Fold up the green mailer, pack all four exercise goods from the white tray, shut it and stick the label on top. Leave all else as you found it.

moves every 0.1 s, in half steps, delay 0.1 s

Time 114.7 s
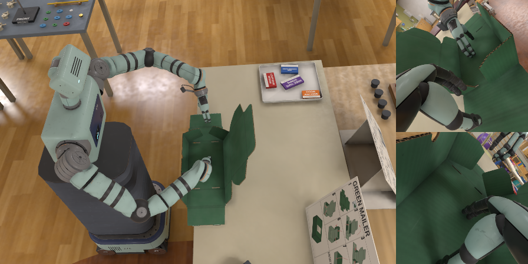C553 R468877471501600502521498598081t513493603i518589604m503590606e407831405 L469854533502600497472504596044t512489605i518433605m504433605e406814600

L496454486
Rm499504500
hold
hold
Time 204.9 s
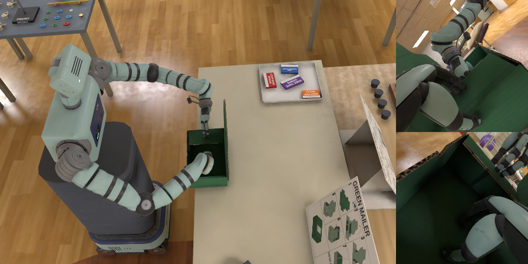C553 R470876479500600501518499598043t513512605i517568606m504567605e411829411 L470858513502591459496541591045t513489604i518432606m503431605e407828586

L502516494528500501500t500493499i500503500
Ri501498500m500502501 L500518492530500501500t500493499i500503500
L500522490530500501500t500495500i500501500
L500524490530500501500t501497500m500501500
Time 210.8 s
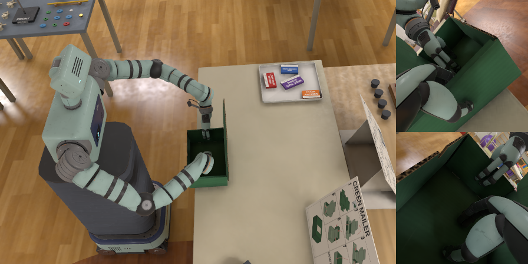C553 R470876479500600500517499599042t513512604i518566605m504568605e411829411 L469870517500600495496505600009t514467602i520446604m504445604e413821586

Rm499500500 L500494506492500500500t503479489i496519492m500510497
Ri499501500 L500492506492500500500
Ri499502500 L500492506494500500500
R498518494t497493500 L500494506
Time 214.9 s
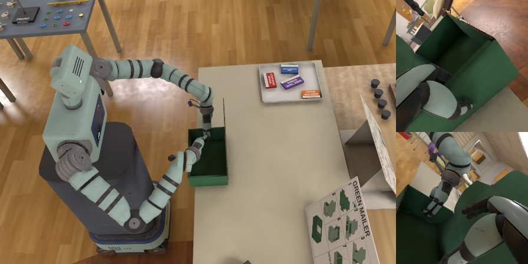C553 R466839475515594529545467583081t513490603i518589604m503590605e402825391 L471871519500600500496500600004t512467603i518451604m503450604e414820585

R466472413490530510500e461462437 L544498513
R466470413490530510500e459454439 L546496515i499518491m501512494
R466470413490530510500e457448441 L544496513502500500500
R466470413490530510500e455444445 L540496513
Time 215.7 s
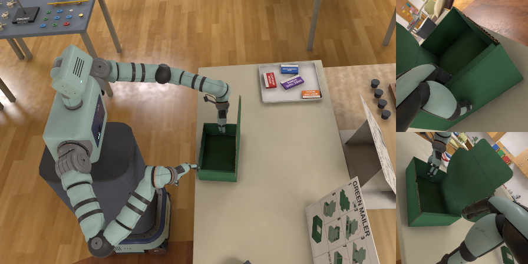C553 R451828436510599509582486556081t513490603i518589604m503590605e380804364 L489871524500600499498501600004t511467603i516452604m504450604e423815570

R479480452492518506500e472454485
hold
Lt507472484m500513493
L500498502
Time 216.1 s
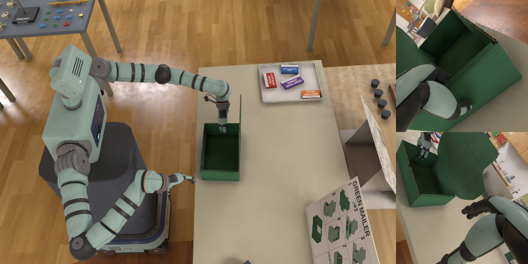C553 R446824424507600504589493545081t513490603i518589604m503590605e372794360 L489871524500600500497500600004t511467603i516452604m504450604e423815569

hold
hold
R496496500
hold
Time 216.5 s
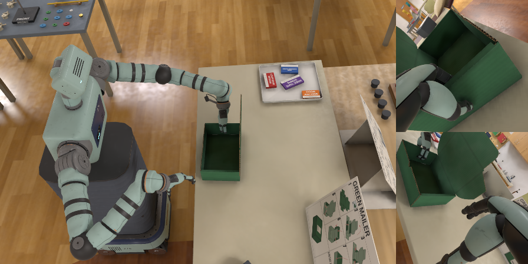C553 R446824424506600503589493545081t513490603i518589604m503590605e372794360 L489871524500600500497500600004t512467603i516452604m503450604e423815569

L496496502
L496494504
hold
L496496502500500500500
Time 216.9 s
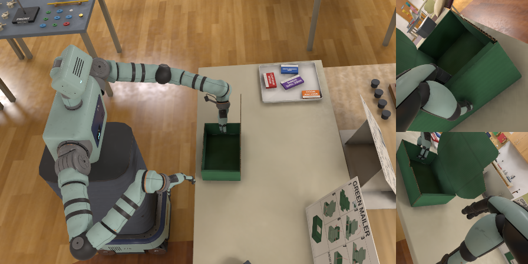C553 R446824424506600503589493545081t513490603i518589604m503590605e372794360 L489871524500600500497500600004t512467603i516452604m503450604e423815570

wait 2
Lt506474487i500512495m501512495
Lt504491498i501494501m500501499
Lt502524504i502464499m499476501
Lt499550495i502445489m499456496
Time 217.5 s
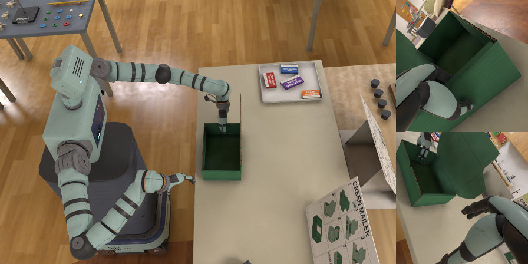C553 R446824424506600503589493545081t513490603i518589604m503590605e372794360 L489871524500600500498500600005t512467604i516450604m504449604e423815570

Lt500561486i501447485m500445487
Lt498541487
Lt500525485i500486491
Lm500492495
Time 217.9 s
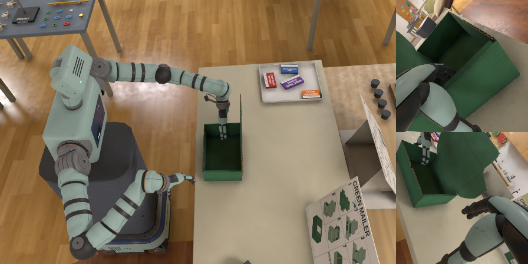C553 R446824424506600503589493545081t513490603i518589604m503590605e372794360 L489870524500600500497500600081t513521597i518394593m503398596e423815570

Lm500497498
L496478502t500497503i500505504m500504504
L496444502t500496504m500505504
L492420510m500505504
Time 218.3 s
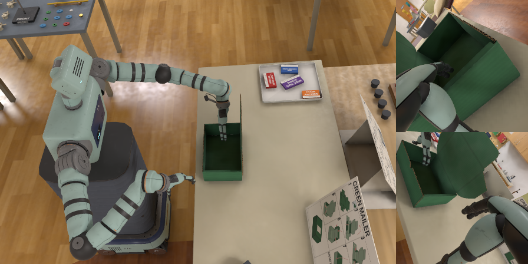C553 R446824424506600503589493545081t513490603i518589604m503590605e372794360 L489869524500600500497500600081t513530590i518390590m504390592e423815571

L485414524t500498502i500504503m500503502
L477424545500498500500
L470440567500492502500t500499501
L466464583498484502500t500498501i500503502m500503501e460480581
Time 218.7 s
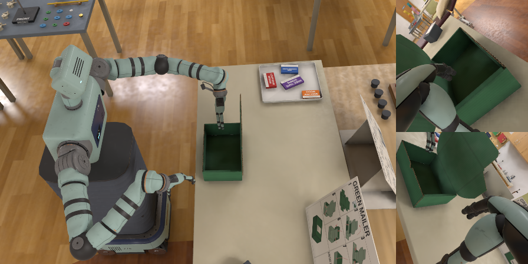C553 R446824424506600503589493545081t513490603i518589604m503590605e372794360 L486852529501600500496500600081t513526594i518396595m504396596e421809582

L466486593498476502500t500500499i499500500m500500501e448488581
L466498597500472502500t500498501i500502501m500502501
L466504595500472500500t500501500i500499499m500499500
L468504595498472500500t500500501
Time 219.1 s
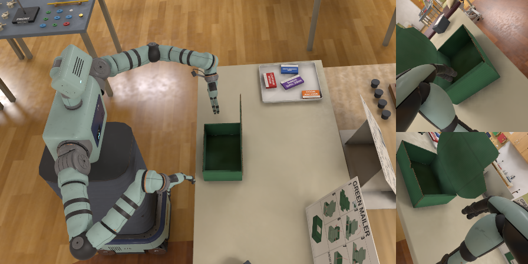C553 R446824424506600503589493545081t513490603i518589604m503590605e372794360 L479848549500600500480500598081t513525594i518398596m504397597e410806600

L468504595498472502500i500498499
L468506593500474502500
L468506593500474500500t500500499
L468504595500472500500
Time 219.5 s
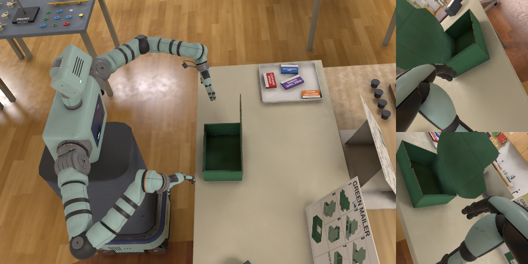C553 R446824424506600503589493545081t513490603i518589604m503590605e372794360 L473849570500600499459501591081t513525596i518397595m504397597e396804613

L468504593500472500500
L468504593500472500500
L468504593500472500500
L476502571500478500500
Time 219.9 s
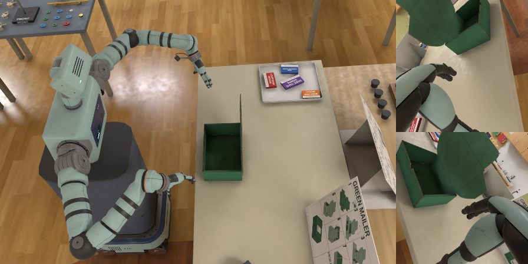C553 R446824424506600503589493545081t513490603i518589604m503590605e372794360 L466851591501600499440501580081t513525594i518396595m504397597e382799621

L489500532
L496498506
hold
L498496498502500500500
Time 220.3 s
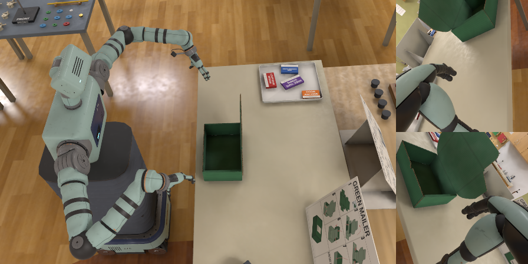C553 R446824425506600503589493545081t513490603i518589604m503590605e372794360 L463852601501600499433502574081t513525594i518396595m504397597e377797623

L498496498
hold
B500502498
B501508493
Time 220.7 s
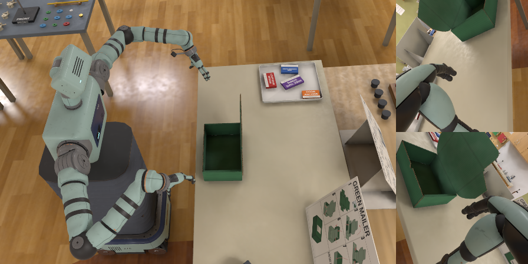C553 R446824424506600503589493545081t513490603i518589604m503590605e372794360 L463851600501600500433501574081t513525594i518396595m504397597e377797623

B501516486
B502525479
B503533472
B504541466
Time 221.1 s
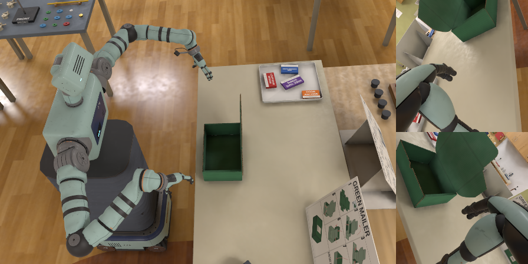C553 R444824426506600503591493541081t513490603i518589604m503590605e368794365 L468851601501600500436501577081t513525594i518396595m504397597e383797628

B505547460
B506553455
B507558451
B508562447
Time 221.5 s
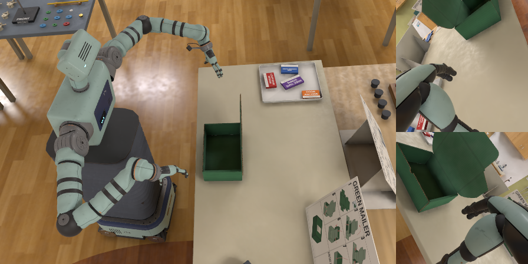C553 R439824435507600502595493530081t513490603i518589604m503590605e355794383 L483851605501600500446501584081t513525594i518396595m504397597e402797642

B508565444
B508567443
B508568442
B508568443
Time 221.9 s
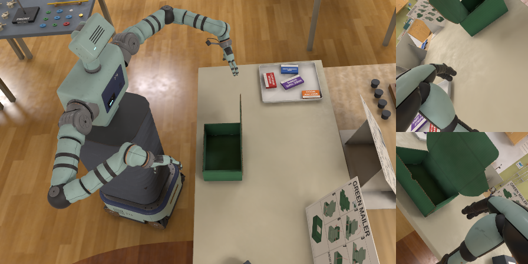C553 R433824447507600501599493514081t513490603i518589604m503590605e342794410 L506851608501600499461501592081t513525594i518396595m504397597e432797657

B508567444
B508564446
B508560449
B507555452
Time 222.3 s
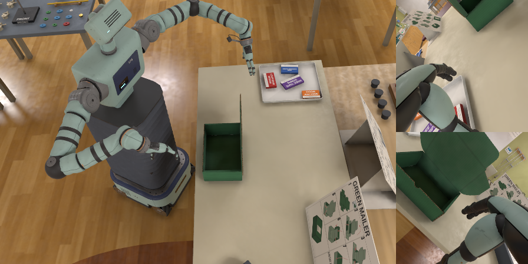C553 R429824461507600500600493496081t513490603i518589604m503590605e333794440 L529852607501600499477501597081t513525594i518396595m504397597e465797668

B505550457
B504544463
B504536469
B503529475
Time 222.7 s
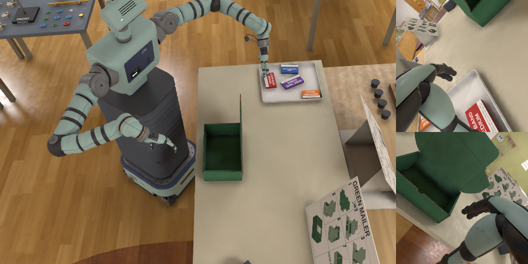C553 R428824471507600499598493483081t513490603i518589604m503590605e329794464 L546852602500600499491501600081t513525594i518396595m504397597e491797672

B502521483
R495500497 B501512490
hold
hold
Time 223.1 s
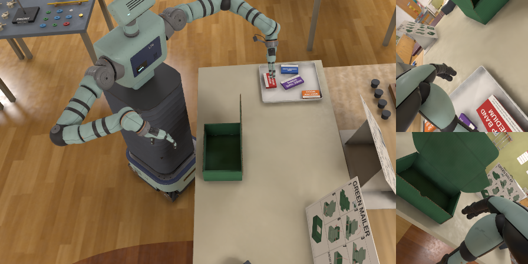C553 R428824476507600498597493477081t513490603i518589604m503590605e329794474 L554852600500600499496501600081t513525594i518396595m504397597e502797672

hold
hold
hold
hold
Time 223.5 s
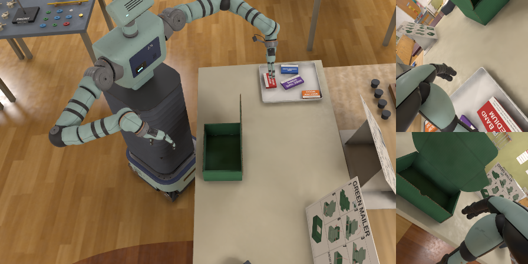C553 R427824475507600498597493477081t513490603i518589604m503590605e329794474 L553851599501600499497501600081t513525594i518396595m504397597e502797672

hold
hold
L499528508t500502499i500499499m500498498
L505560517500498500500
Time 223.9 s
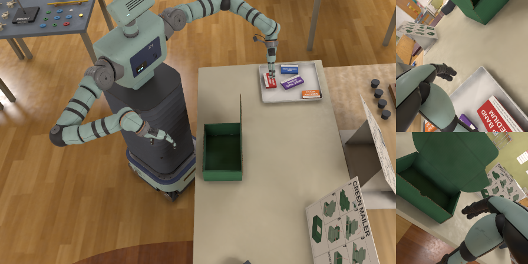C553 R427824476507600498597493477081t513490603i518589604m503590605e329794474 L553852599500600499496501600081t513525594i518396595m504397597e502797672

L504572520
L505570517
L502556511
L500540506
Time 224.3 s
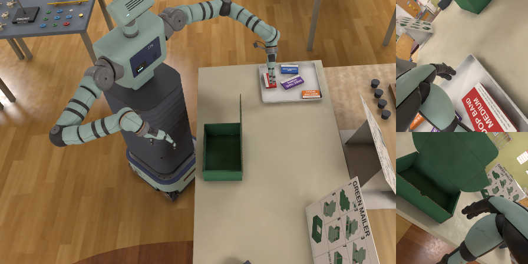C553 R427824476507600498597493477081t513490603i518589604m503590605e329794474 L555867603500600499496501600081t513526594i518396594m504395595e501806671

L497534503
L497532500
L499518501
L499504501
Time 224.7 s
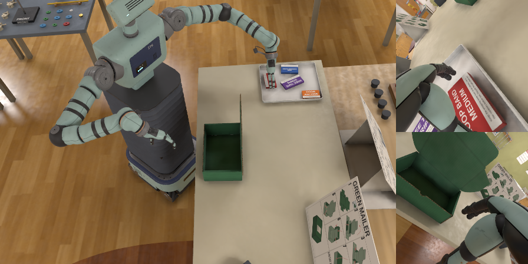C553 R427824476507600498597493477081t513490603i518589604m503590605e329794474 L555876604500600499496501600081t513526594i518395594m504395595e500812669

hold
hold
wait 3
L499496499
hold
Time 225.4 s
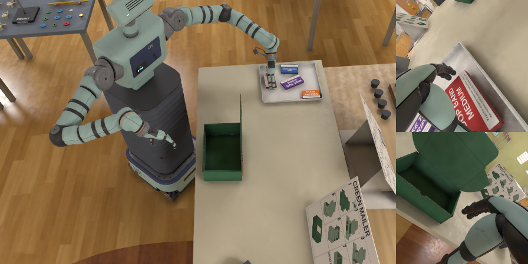C553 R427824476507600498597493477081t513490603i518589604m503590605e329794474 L555877604500600499496501600081t513526594i518395594m504395595e500812669

hold
hold
Lt500495504i500505504m500505504
Lt500489507i500510507m500511508
Lt500488507i500512508m500512508
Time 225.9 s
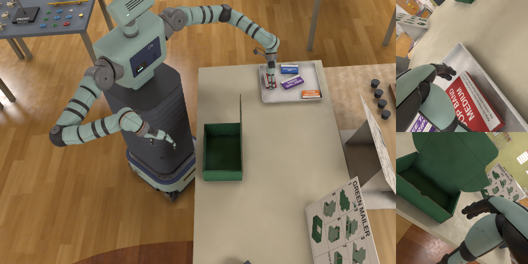C553 R427824476507600498597493477081t513490603i518589604m503590605e329794474 L555877603500600499496501600081t513525595i518397596m504397597e500812668

Li500512507m500512507
Li500504502m500506503
Lt500502499i500504501m500501500
Lt500497500i500508502m500502499
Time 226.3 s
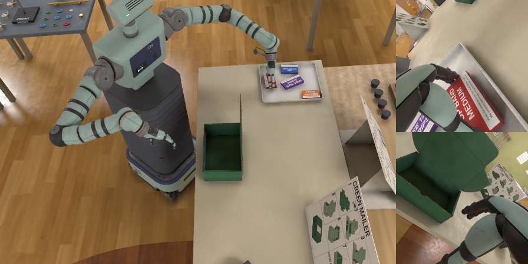C553 R427824475507600498597493477081t513490603i518589604m503590605e329794474 L555876603500600499496501600081t513517600i518405601m504406604e500812668

Lt500488503i499512504m500505500
L499484501t501484505i499512504m500507501
L499462501t500484505i499514505m500510503
L497442500t500482505i500516505m500510503
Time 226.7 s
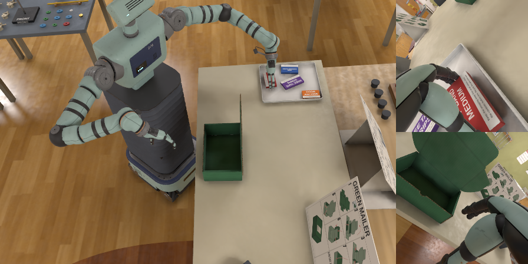C553 R427824476507600498597493477081t513490603i518589604m503590605e329794474 L555875603500600499496501600081t513516600i518408602m504408603e500811669

L497424500i500516505
L499434501
L499468501t499482504
hold
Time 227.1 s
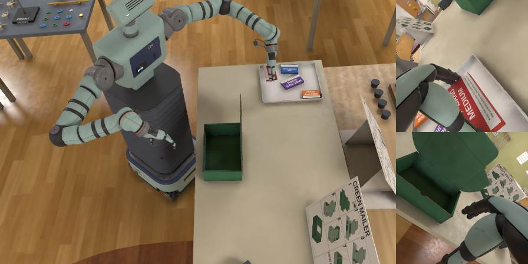C553 R427824476507600498597493477081t513490603i518589604m503590605e329794474 L555862603501600499495501600081t513515601i518407603m503409605e501803672

hold
hold
hold
L462480478
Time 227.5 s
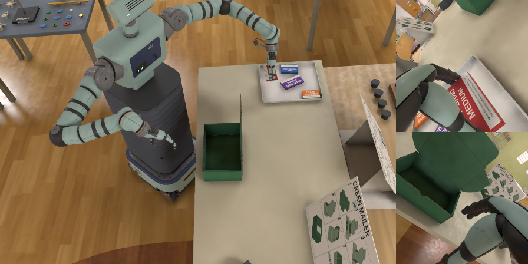C553 R427824476507600498597493477081t513490603i518589604m503590605e329794474 L555862603500600499496501600081t513515601i518407603m503408605e501803672

L426464453500502500500e496460520
L415458447500504500500
L414460445499504501500
L413466444499504501500
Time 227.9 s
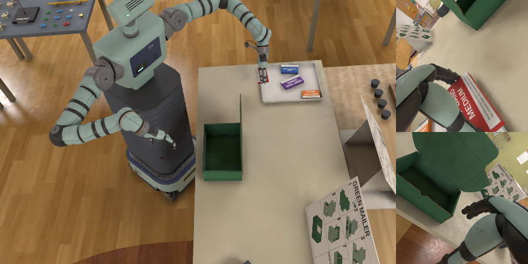C553 R427824476507600498597493477081t513490603i518589604m503590605e329794474 L540855594501600499497501600081t513515601i518407603m503408605e501796675

L413470444499504501500
L413476444499504501500
L413480441499504501500
L415484437499504501500
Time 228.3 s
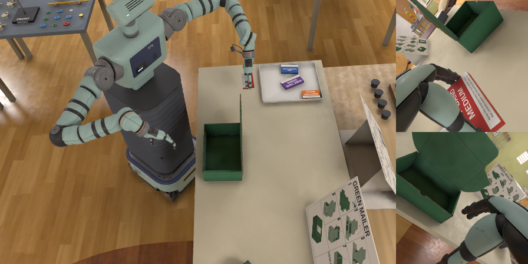C553 R427824476507600498597493477081t513490603i518589604m503590605e329794474 L521850581501600499500501600081t513515601i518407603m503408605e502793674

L418486434499504501500
L421490429
L424492426500502500500
L430492423500504500500
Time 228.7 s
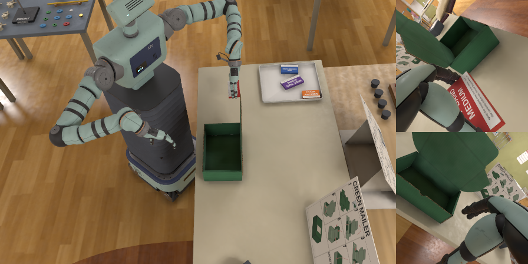C553 R427824475507600498597493477081t513490603i518589604m503590605e329794474 L504848565500600499502501600081t513515601i518407603m504408605e506799664

L436494418
L446496412
L456496408
L468496403499502501500t498483504m501511502
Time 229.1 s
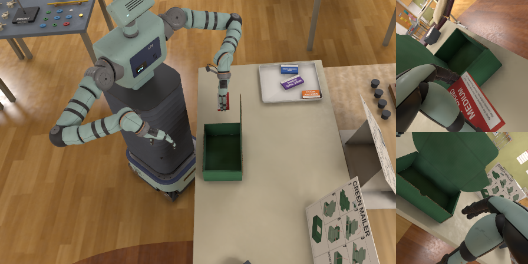C553 R427824475507600498597493477081t513490603i518589604m503590605e329794474 L491848546500600500504500600081t513515601i518407603m504408605e511809644

L481498400
L491498399
L496498399
L498498398
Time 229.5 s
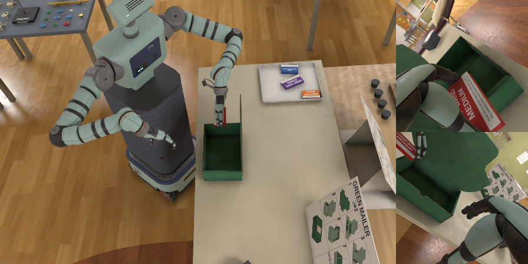C553 R427824475507600498597493477081t513490603i518589604m503590605e329794474 L487848523500600500505500600081t512516601i518408603m504409605e510812620

L499502399
L501518408
L505536418t500481504i499515504m500510501
L509558441
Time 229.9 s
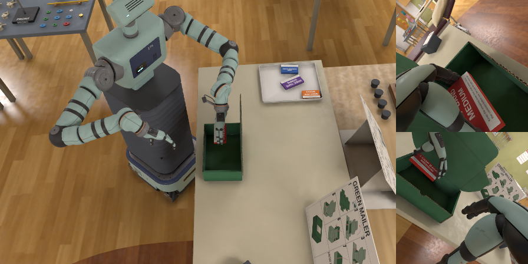C553 R427824475507600498597493477081t513490603i518589604m503590605e329794474 L486851501499600500505500600081t512516601i518408603m504409605e503812599

L511576464
L511582477
L509580484
L508564491t501483503m500512501
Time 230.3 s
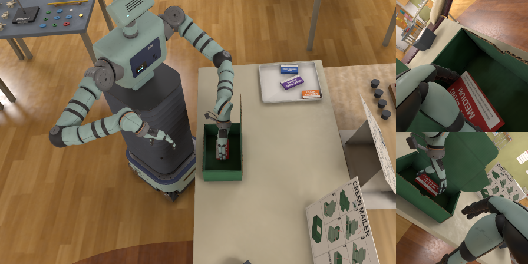C553 R427824475507600498597493477081t513490603i518589604m503590605e329794474 L488868492499600500505500600081t512514602i518407602m504407605e494818589

L504546499
L504524504
L502506506
Lt498485503i499518506
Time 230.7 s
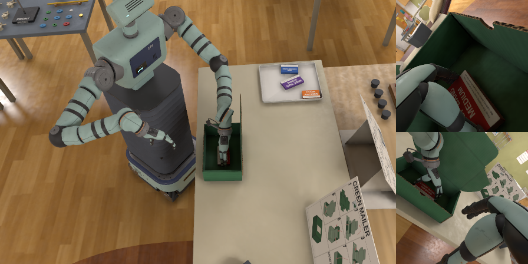C553 R427824475507600498597493477081t513490603i518589604m503590605e329794474 L488876491500600499505501600081t514513602i518405602m504407604e490822587

hold
Lt499489503i499514505m500510502
Lt499496501i500505502m500503501
Lt500499500i500499500m500499500
L501500504t500499500i500498499m500497499
Lt500500499i500497498m500497498
Lt500501499i500498498m500497498
